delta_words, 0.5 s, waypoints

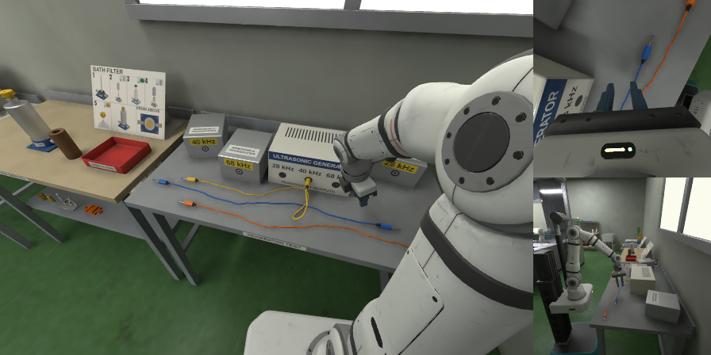R 283 485 422, 38 92 9, 20 1 -98, 28. Base. Camera 576, 0 69 73, 100 0 0

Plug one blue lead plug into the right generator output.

R right 69 down 32 near 36 cw 28 B500500500
